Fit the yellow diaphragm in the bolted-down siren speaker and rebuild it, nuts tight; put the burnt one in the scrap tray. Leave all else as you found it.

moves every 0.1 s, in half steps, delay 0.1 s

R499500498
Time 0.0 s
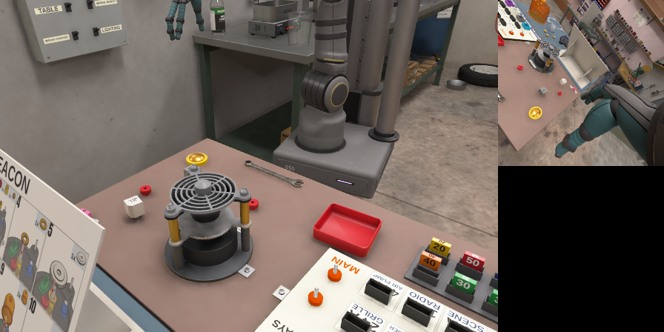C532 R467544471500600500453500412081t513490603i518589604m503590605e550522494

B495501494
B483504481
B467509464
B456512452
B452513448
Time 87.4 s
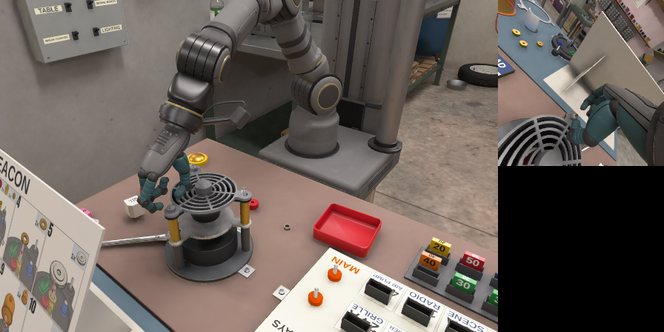C532 R471585359500600500436500423013t514522590i514557592m505536562e515526452

R500508500
hold
hold
R498500501
hold
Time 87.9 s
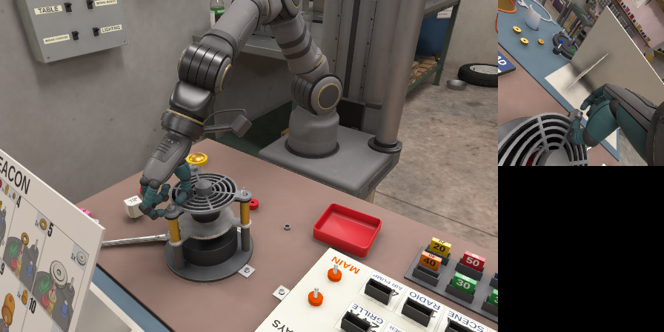C532 R471587358500600500436500423013t514522590i514557592m505536562e515526452

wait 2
R486500513t500503500i500497500
R477500523t500505498i501495498
R496498521t500502500i500498500
R526498508t500506498i501495498
R539498480t501511496i502489495m500500498
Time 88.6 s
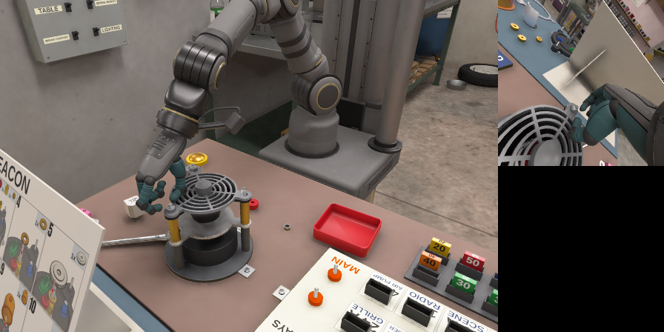C532 R469587361500600500436500423008t515525590i515554591m505536562e514526453

R530500460t500499500i500499500m500500501
R505500456t500496502i500501501
R480500474
R457500512i500502501e476510506
R467500539500500500500
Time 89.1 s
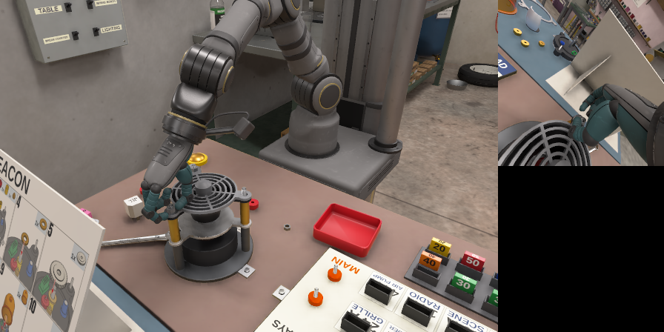C532 R471587356500600500436500423009t516524591i515554592m505536563e514527450

R494500542
R524500524t496502499
R541500488
R531500462
R502500460i500498499
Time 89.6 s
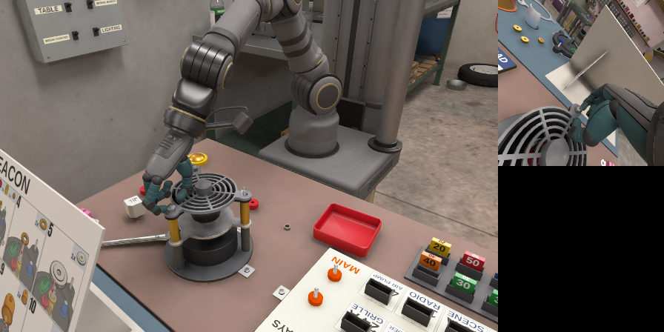C532 R472587360500600500436500423010t514525591i514557593m505536563e515525454

R471500478i500497499
R457500512
R467500539
R494500542
R526500524
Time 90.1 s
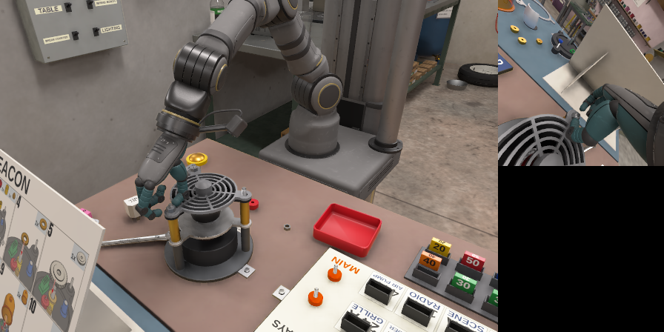C532 R469587359500600500436500423009t515523591i515554592m505536563e513527451

R541498488
R531500462
R500500461i500498499
R471500478
R456500513
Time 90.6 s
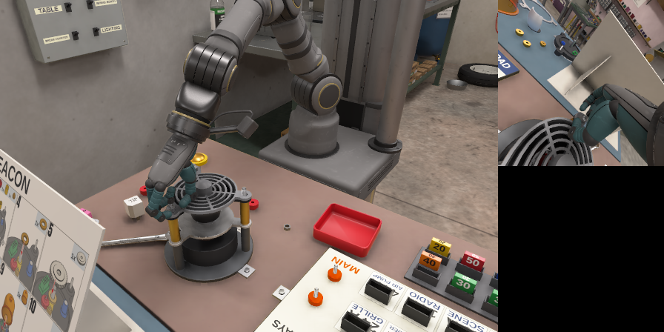C532 R473587356500600500436500423008t514525591i514555592m505536563e515526451

R467500539
R494500542
R527500525
R543498488e513494499
R531498462
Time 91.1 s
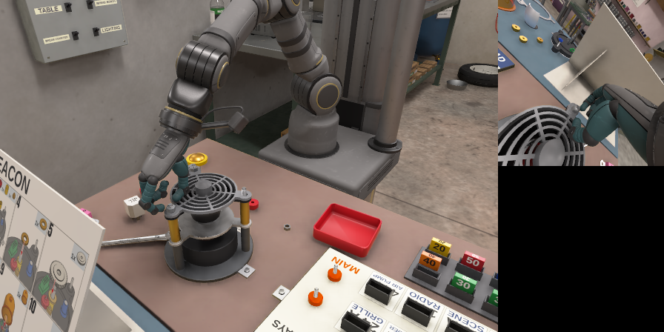C532 R471587361500600500436500423009t514524591i514555592m505536563e515525454

R499500459
R469500479
R456500515i500499500
R468500541
R494500542
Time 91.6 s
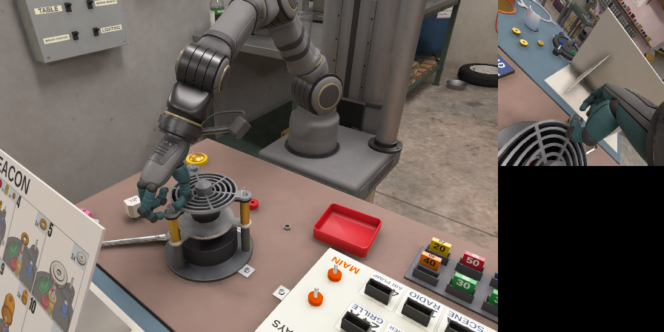C532 R470587357500600500436500423011t517522591i515554592m505536563e513527451

R526500524
R543500488
R531500462
R501500458
R469500479
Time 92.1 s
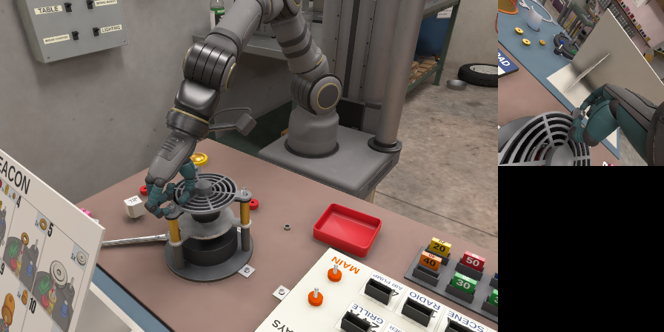C532 R473587358500600500436500423009t514525591i514556592m505536563e515525453

R456500513
R468500541
R496500541
R526500524
R541498488
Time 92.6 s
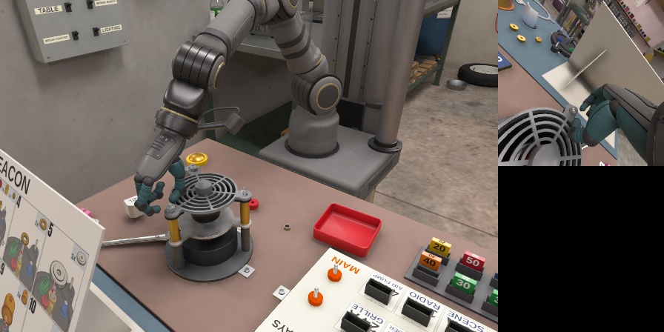C532 R469587361500600500436500423009t514524591i514554592m505536563e514526453

R531498462
R500500461
R471500478e468524481
R457500512
R467500539
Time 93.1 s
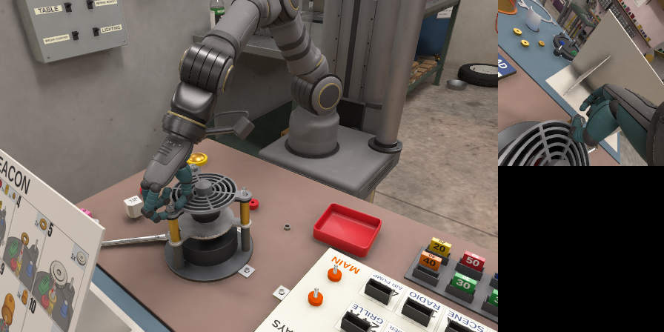C532 R471587356500600500436500423009t515524591i514554592m505536563e514527450

R496498541
R526500524
R541500488
R531500462
R500500461
